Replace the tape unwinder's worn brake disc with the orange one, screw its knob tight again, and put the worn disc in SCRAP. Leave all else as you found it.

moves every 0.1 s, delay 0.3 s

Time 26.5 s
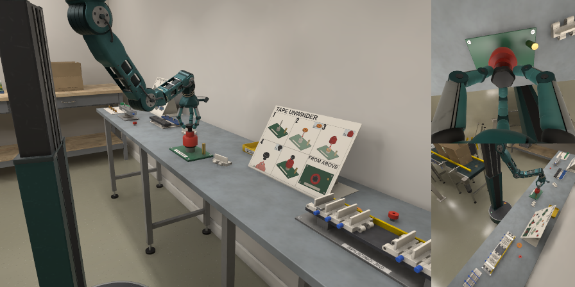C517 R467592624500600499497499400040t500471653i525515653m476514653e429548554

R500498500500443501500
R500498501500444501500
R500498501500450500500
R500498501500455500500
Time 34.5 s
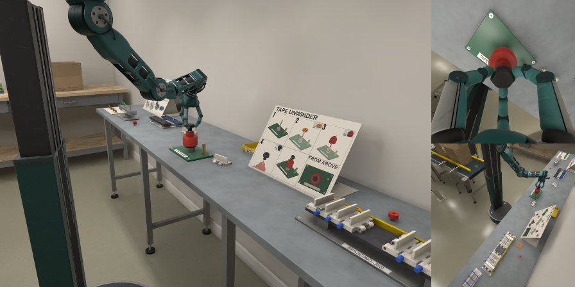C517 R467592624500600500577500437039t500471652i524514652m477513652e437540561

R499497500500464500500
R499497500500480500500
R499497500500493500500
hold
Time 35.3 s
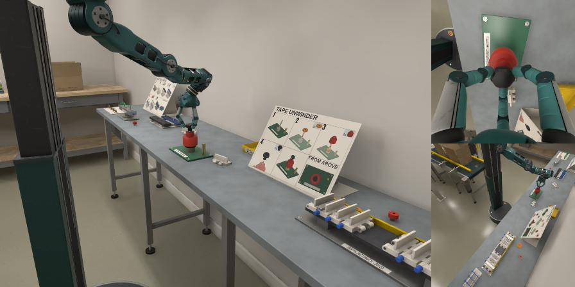C517 R467592624500600500599500512039t500471652i524514652m477513652e446518575

R499500500500510500500t500499500i501501500m499501500
R500500500500525500500t500498500i501501500m499501500
R500501499500541500500t500497500i502501500m499501500
R499501499500551500500i502501500
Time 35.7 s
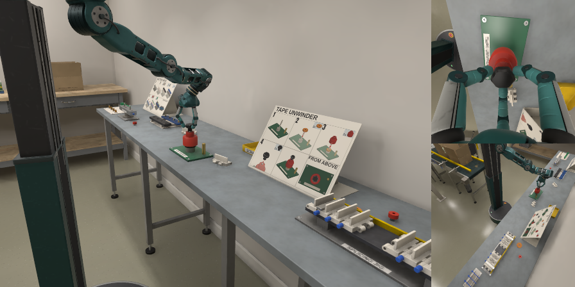C517 R467592624500600500600500507043t500470653i526515653m475514652e446518575

R499501499500555500500t500499500m499501500
R500500499500556500500
R500500499500557500500m499501500
R499500500500557499500i501500500
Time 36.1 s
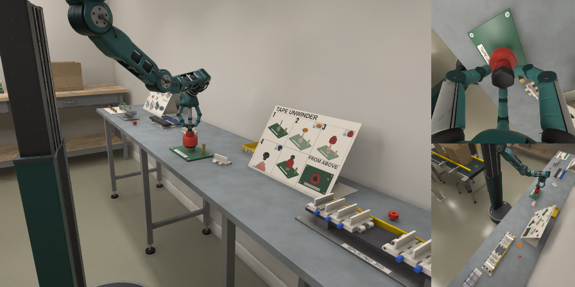C517 R467592624500600499587500451047t500467653i527516653m473515653e442532566

R499501500500556499500m499501500
R499501500501556499500
R499500500501555500500
R499499500501538500500
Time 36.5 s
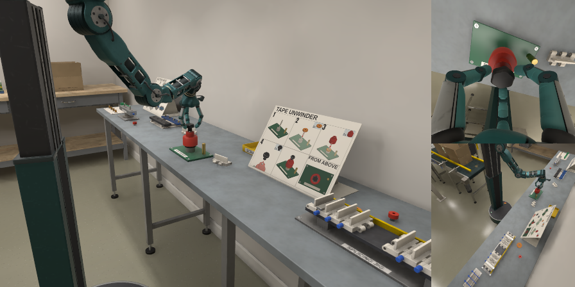C517 R467592624500600499525499403048t500467653i528516653m472516653e433545557

R500500500500517499500
R500501500
hold
Rt500502500i498499500m502499500
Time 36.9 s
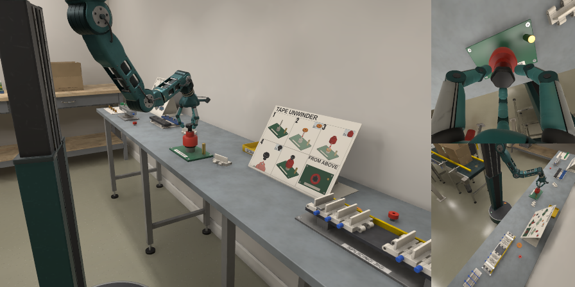C517 R467592624500600501463501407049t500467653i528516653m472516653e426550554

R500499500500499500500t500505500i495497500m505497500
R499499500500498500500t500505500
R500499500500496500500t500505500i495497500m505497500
R500500500500493501500t500503499i497498499m503498499
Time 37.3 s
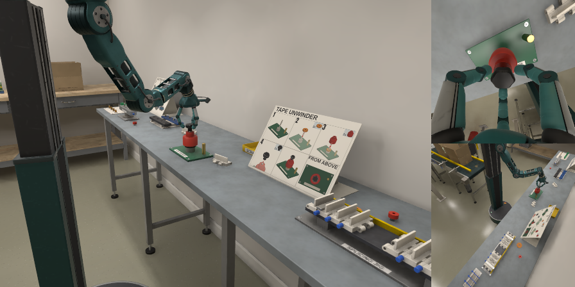C517 R467592624500600500462500407047t500468653i528516653m472516653e425550554

R500500499500477501500t500508497i490494496m510494496
R500500499499458500500t500513495i483490492m517490492
R500499500500447500500t500515494i481489491m518489491
R500499500500444501500
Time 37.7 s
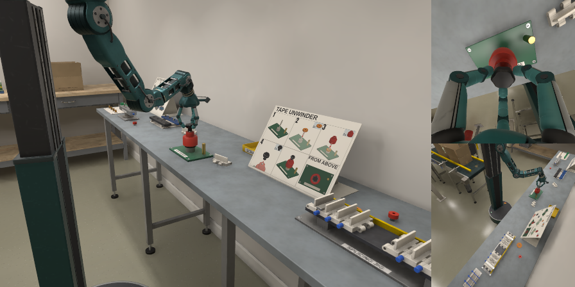C517 R467592624500600500470500405041t500471653i525515653m475514653e426550554

R500498500500443501500
R500498500500443501500m517490492
R500498500501443501500
R500498500501444500500
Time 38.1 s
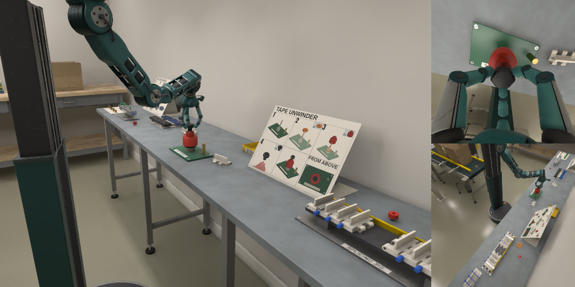C517 R467592624500600499542499409039t500472652i524514652m476514652e433545556

R500498500500448500500
R500498500500454500500
R500498500500461501500
R499497500500476500500
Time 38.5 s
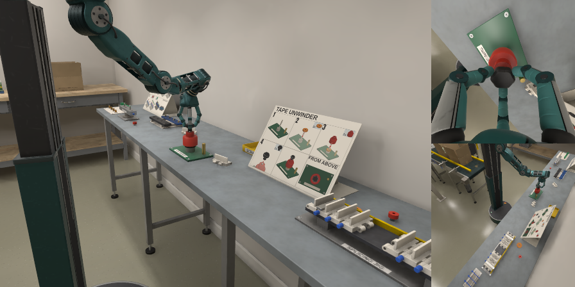C517 R467592624501600500594500467039t500472652i524514652m476514652e441534565

hold
hold
Ri484490492m516490492
R499499500500501500500t500507498i492495497m508495497
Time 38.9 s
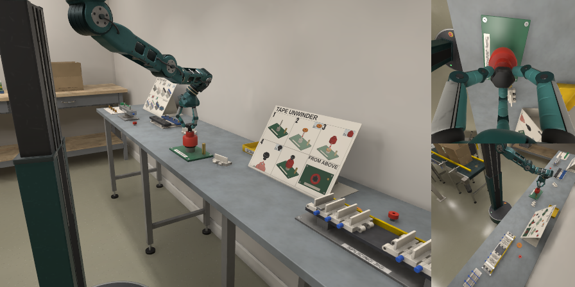C517 R467592624500600500599500512039t500472652i524514652m476514652e446519575

R499500500500502500500t500499500i499500500m500500501
R499500499500504500500i501500500m499500500
R499500499500509500500t500498500i501501500m499501500
R500501500500525500500t500498500i502501500m499501499
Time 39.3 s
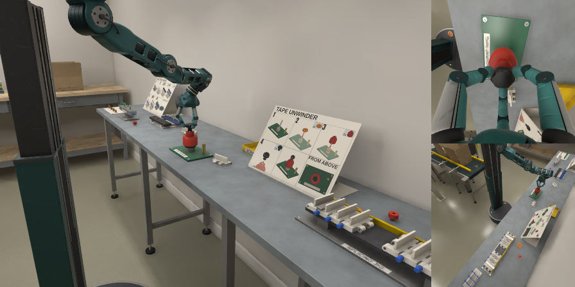C517 R467592624500600500599500511040t500471653i524514652m476514653e445518575

R501501500500541500500t500497500i502501500m498501500
R500501499500551500500m498501500
R499500498500555500500m499501500
R499500498500557500500i501501500m499501500
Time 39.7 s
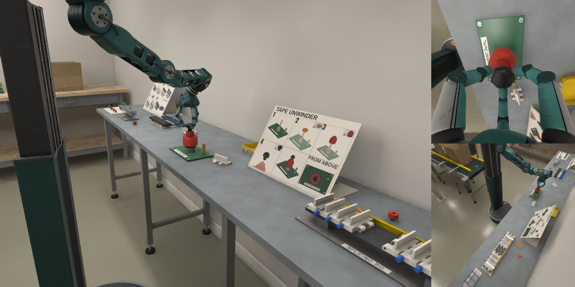C517 R467592625501600500599499487045t500469653i526515653m473515653e444524572

R499500499500557500500
R499500501501556500500
R499500500501556500500
R499500500500556500500
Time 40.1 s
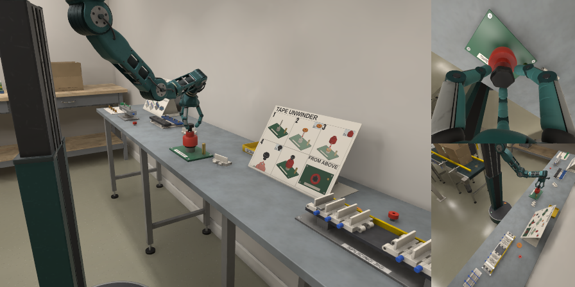C517 R467592624500600499561499421049t500467653i528516653m472516653e437540561

R499500500500555499500
R500500501500539499500
hold
R500500500500504500500
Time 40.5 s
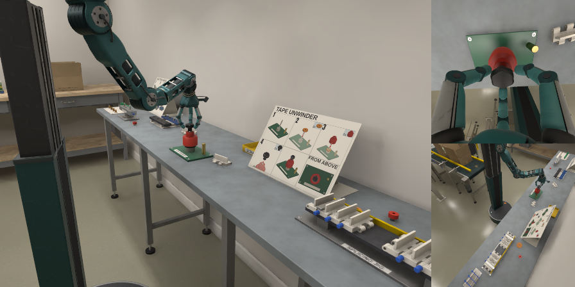C517 R467592624499600500486500401049t500467653i529516653m472516653e429548554

hold
hold
hold
hold
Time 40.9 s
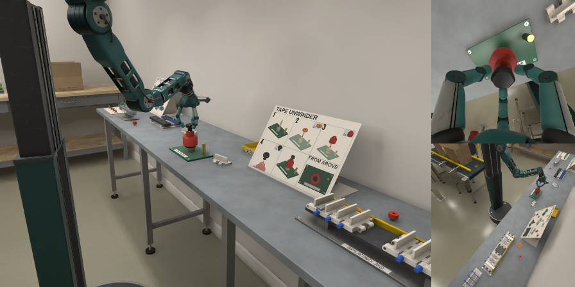C517 R467592624500600500462500408049t500467653i529516653m472516653e426550554

R500500500500498500500t500505500i495497500m505497500
R500500500500497500500
R500500500500496500500t500505500i495497500m505497500
R500500500500491500500t500500499i499499499
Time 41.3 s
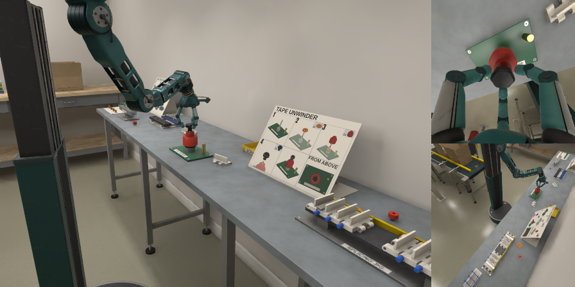C517 R467592624500600500462500407049t500467653i528516653m472516653e425550554

R500500499499473500500t500506498i492495497m508496497
R500500499499455500500t500512495i485491493m514492493
R501499500500445500500t500515495i482489492m516490492
R501499500501443501500t500516494i481489491m517490492
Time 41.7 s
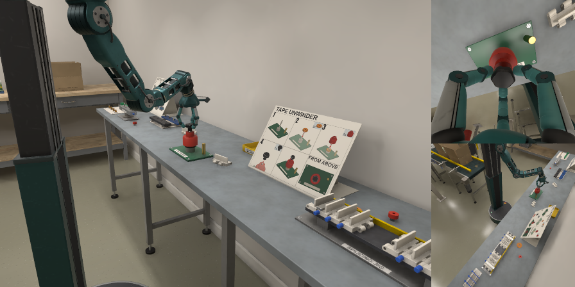C517 R467592624500600500473500404042t500470653i526515653m475514653e426550554

R501498500500443501500
R501498501500443501500i481489491m517490492
R500498501500442501500
R500497501500444501500
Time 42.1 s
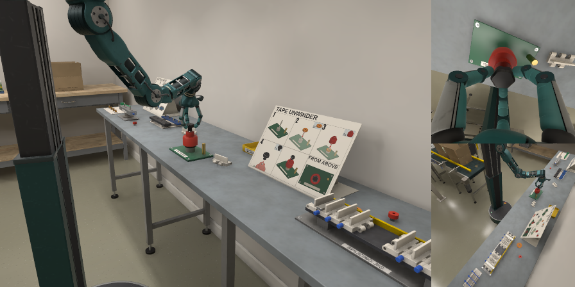C517 R467592624500600500546500411039t500471652i524514652m477513652e433545557

R500497501500450500500
R500497501500456500500
R499497501500463500500
R499497500500478500500
